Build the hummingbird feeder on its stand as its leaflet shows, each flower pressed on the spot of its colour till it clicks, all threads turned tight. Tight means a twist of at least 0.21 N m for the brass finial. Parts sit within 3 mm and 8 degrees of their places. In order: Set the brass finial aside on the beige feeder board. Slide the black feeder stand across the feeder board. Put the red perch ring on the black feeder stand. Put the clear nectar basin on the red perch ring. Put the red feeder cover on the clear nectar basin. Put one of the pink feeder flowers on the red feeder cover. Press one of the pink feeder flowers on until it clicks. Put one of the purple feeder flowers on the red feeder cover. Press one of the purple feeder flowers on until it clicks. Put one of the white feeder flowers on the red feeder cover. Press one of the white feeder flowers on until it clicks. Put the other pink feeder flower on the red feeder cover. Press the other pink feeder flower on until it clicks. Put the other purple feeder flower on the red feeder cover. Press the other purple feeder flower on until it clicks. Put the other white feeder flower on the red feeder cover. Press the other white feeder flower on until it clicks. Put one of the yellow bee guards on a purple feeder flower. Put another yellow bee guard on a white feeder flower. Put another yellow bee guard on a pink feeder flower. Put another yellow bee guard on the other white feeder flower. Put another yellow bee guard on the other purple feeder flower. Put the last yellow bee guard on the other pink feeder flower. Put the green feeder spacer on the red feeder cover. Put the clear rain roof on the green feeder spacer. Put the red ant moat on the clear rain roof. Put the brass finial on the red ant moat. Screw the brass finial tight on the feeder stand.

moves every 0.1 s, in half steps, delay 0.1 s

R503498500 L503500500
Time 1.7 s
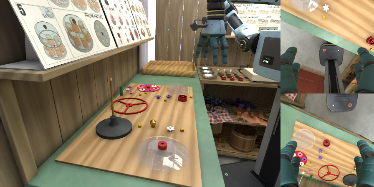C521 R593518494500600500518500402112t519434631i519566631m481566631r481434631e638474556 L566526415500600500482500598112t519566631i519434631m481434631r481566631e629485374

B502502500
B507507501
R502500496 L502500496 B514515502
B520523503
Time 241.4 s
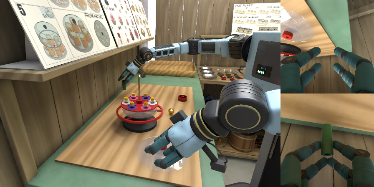C521 R472575502433574499502500400015t518484630i519515631m481507627r481494628e584526519 L510569334446574540440500420024t518520631i519480631m481480631r481521631e613528285

R574444385499484499500
R571442385499484499500
R569440382499484499500
R563436384499484499500
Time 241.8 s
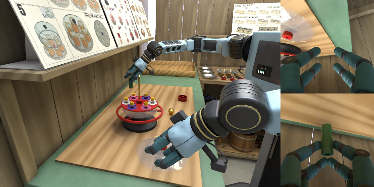C521 R483566483433574493510500401015t518484630i519515631m481507627r481494628e589524522 L510569334446574540440500420024t518520631i519480631m481480631r481521631e612528285

R556430383499484499500
R544422385499484499500
R530412387500486500500e446490470 Le500500500
R516404392500488500500
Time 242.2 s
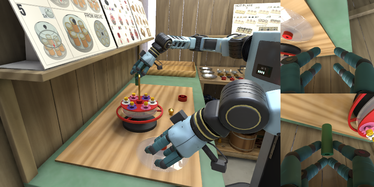C521 R493555464434574487519500402015t518484630i519515631m481507627r481494628e587523521 L510569334446574540440500420024t518520631i519480631m481480631r481521631e612528285

R503398395
R499400394
R503404390499500499500
R509418387500502500500
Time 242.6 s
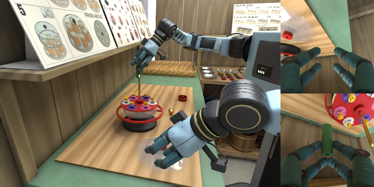C521 R494539446435575484524500403015t518484630i519515631m481507627r481494628e575520513 L510569333446574540441500420024t518520631i519480631m481480631r481521631e612528285

R513436392500504500500
R512462409
R505490434e467484452
R501506459499500501500e482492471
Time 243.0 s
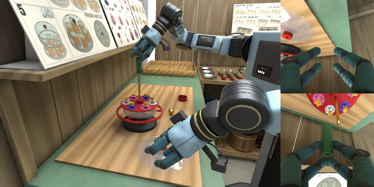C521 R495527428436575485522500402015t518484630i519515631m481507627r481494628e562516499 L510569333446574540441500420024t518520631i519480631m481480631r481521631e613528285

hold
hold
hold
hold
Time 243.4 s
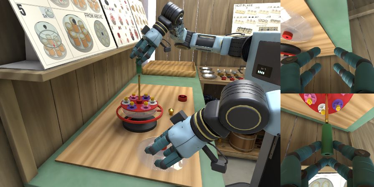C521 R495528423435575485522499402015t518484630i519515631m481507627r481494628e560515496 L510569333446574540440500420024t518520631i519480631m481480631r481521631e613528285

hold
hold
R503500503
hold
R503500503
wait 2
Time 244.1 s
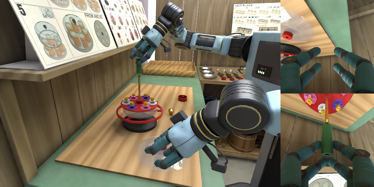C521 R495529423435575485522499402015t518484630i519515631m481507627r481494628e561516496 L510569333446574540440500420024t518520631i519480631m481480631r481521631e613528285

R503508500
R503514500
R503520500
R504520502
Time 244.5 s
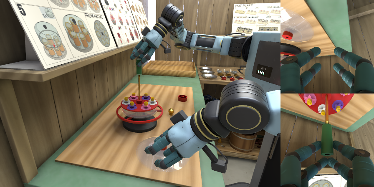C521 R495530423435575485522499402015t518484630i519515631m481507627r481494628e561516497 L510569333446574540440500420024t518520631i519480631m481480631r481521631e613528285

R503516500
hold
hold
hold
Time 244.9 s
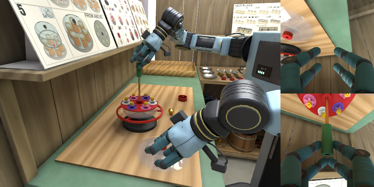C521 R495533423435575485522499402015t518484630i519515631m481507627r481494628e561517497 L510569333446574540440500420024t518520631i519480631m481480631r481521631e613528285

hold
R503506500
R501516501
R503524503
R503526503
R504528502
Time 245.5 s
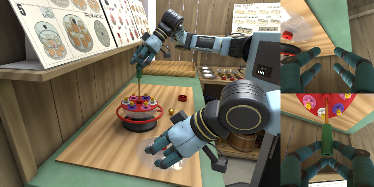C521 R495535423435575485522499402015t518484630i519515631m481507627r481494628e561518498 L510569333446574540440500420024t518520631i519480631m481480631r481521631e613528285

R503530500
R503538500
R501546501
R501552501
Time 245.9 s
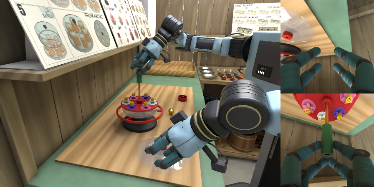C521 R495539423435575485522499402015t518484630i519515631m481507627r481494628e562520498 L510569333446574540440500420024t518520631i519480631m481480631r481521631e613528285

R501554501
R503554500
R503554500
R503552500
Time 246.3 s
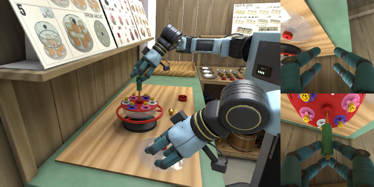C521 R495548423435575485522499402015t518484630i519515631m481507627r481494628e563524500 L510569333446574540440500420024t518520631i519480631m481480631r481521631e613528285

R503546500
R503536500
R503526500
R504516502
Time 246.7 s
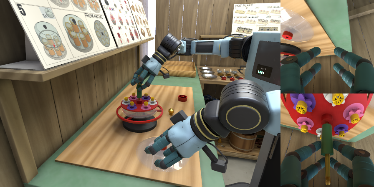C521 R495557423435575485522499402015t518484630i519515631m481507627r481494628e563527500 L510569333446574540440500420024t518520631i519480631m481480631r481521631e613528285

Rt500506498i500490496m500498499r500502499
R501502501t500502500i500496499m500499500r500501500
Rt500499500i500501500m500501500r500499500
Rt500497500i500503500m500503500r500497500
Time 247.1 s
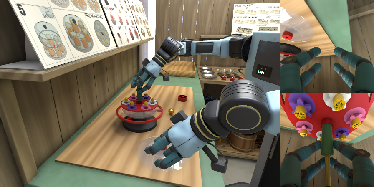C521 R495559423435575485522499402016t518483631i519516631m481507628r481494628e563527500 L510569333446574540440500420024t518520631i519480631m481480631r481521631e613528285

Rt500495500i500505500m500505500r500495500
Rt500493500i500507500m500511502r500488502
R503498500t500496500i500505500m500511503r500487503
Rm500510502r500489502
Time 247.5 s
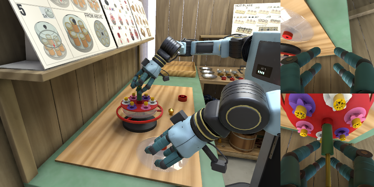C521 R495559424435575485522499402026t518478631i519521631m481513628r481489628e563527500 L510569333446574540440500420024t518520631i519480631m481480631r481521631e613528285

hold
Rm500504501r500496501
hold
hold
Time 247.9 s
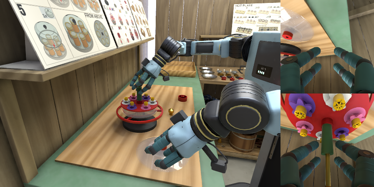C521 R495559424435575485522499402031t518476631i519524631m481523631r481477631e563527500 L510569333446574540440500420024t518520631i519480631m481480631r481521631e613528285

R521498505
R541496509
R559494514e520490525
R566492516t500495500i500505500m500505500r500495500
R567490512500496500500
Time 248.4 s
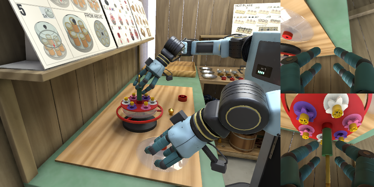C521 R500559425435575485522499402031t518476631i519524631m481523631r481477631e565527503 L510569333446574540440500420024t518520631i519480631m481480631r481521631e613528285

R565488503500492500500r500495500
R562490485500486500500
R559496461500480500500m500501500
R552510429500474500500
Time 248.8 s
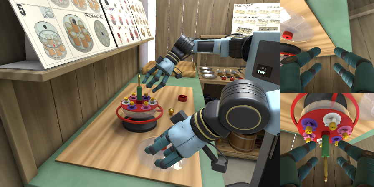C521 R510557425435574482526499403040t518472631i519528631m481528631r481472631e569526507 L510569333446574540440500420024t518520631i519480631m481480631r481521631e613528285

R543524402500468500500
R534538386500466500500e452520438
R529550383500466500500e453522432
R527560384499466501500
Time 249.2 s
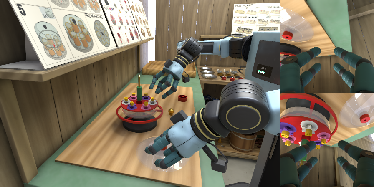C521 R518560411439574472541500409041t518471631i519528631m481528631r481471631e564528501 L510569333446574540441500420024t518520631i519480631m481480631r481521631e612528285

R526566388499466501500
R523574394499468501500
R517580399499472501500
R505576412499476501500
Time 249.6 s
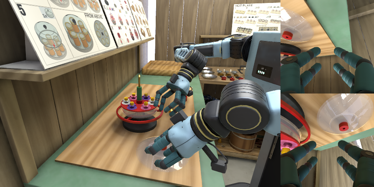C521 R521570394444574463556500417041t518471631i519528631m481528631r481471631e558533489 L510569333446574540441500420024t518520631i519480631m481480631r481521631e613528285

R495568429499482501500e487530444
R490554450499486501500
R488540468
R491526484
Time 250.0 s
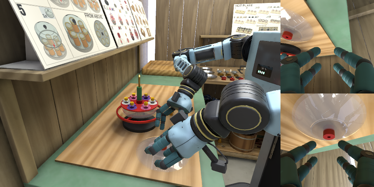C521 R522583378450574455566500425041t518471631i519528631m481528631r481471631e555539479 L510569333446574540441500420024t518520631i519480631m481480631r481521631e613528285

R495512494499498501500
hold
hold
hold
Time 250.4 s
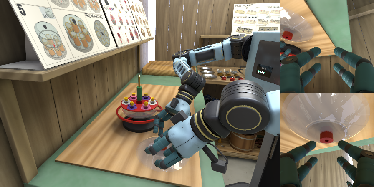C521 R520586376450573454568500427041t518471631i519528631m481528631r481471631e555540477 L510569333446574540440500420024t518520631i519480631m481480631r481521631e613528285

hold
R494510497
R486520491
R484526488
R484524488
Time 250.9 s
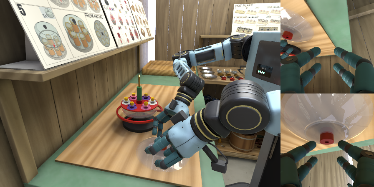C521 R519588375450573454568500427041t518471631i519528631m481528631r481471631e555541477 L510569333446574540441500420024t518520631i519480631m481480631r481521631e613528285

R488520489
R490514492
R494508497
hold
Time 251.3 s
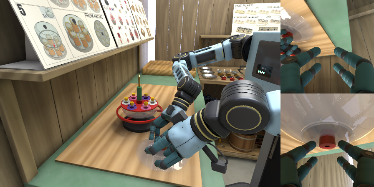C521 R516592373450573454568500427041t518471631i519528631m481528631r481471631e555543474 L510569333446574540441500420024t518520631i519480631m481480631r481521631e613528285

hold
Rt500505500i500494500m500494500r500506500
Rt500512500i500488500m500488500r500512500
Ri500488500m500488500r500512500
Rt500502500i500496499m500497499r500504499
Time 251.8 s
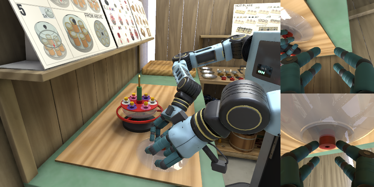C521 R516592373450573453568500427028t518479631i519523631m481521631r481478631e555543474 L510569333446574540440500420024t518520631i519480631m481480631r481521631e613528285

Rt500504498i500491497m500494497r500507497
Rt500508496i500485494m500489495r500511495
Rt500510496i500483494m500487495r500513495
R501494501t500511496i500483494m500490496r500510496
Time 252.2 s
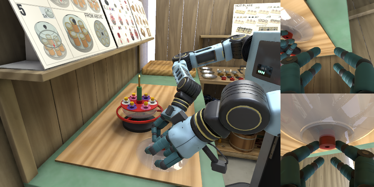C521 R516592373450573454568500427025t518480630i519521631m481512628r481488628e555543474 L510569333446574540440500420024t518520631i519480631m481480631r481521631e613528285

R501488501t500509498i500485495m500496499r500504499
R501480501t500508498i500487496m500500501r500500501
R501474501t500505500i500492498m500505503r500495503
R501468501t500504499m500506502r500494502e494482500
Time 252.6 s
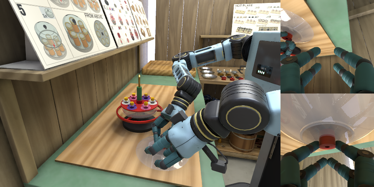C521 R516590373450573454568500427025t518480630i519521631m481508627r481492627e555543474 L510569333446574540440500420024t518520631i519480631m481480631r481521631e613528285

R503464500t500505499m500504502r500496502e494480500
R503472500t500507498i500489497m500501500r500500499e494482500
Rt500508498i500488497m500497499r500503499
Rt500509497i500486496m500495498r500505498
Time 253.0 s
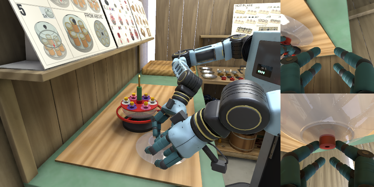C521 R516586373450573453568500427025t518480631i519521631m481512629r481488629e554540474 L510569333446574540440500420024t518520631i519480631m481480631r481521631e613528285

Rt500509497i500484495m500494498r500505498
Rt500510497i500482494m500494498r500505498
hold
R503484503m500497499
R507460502i500483494m500498499
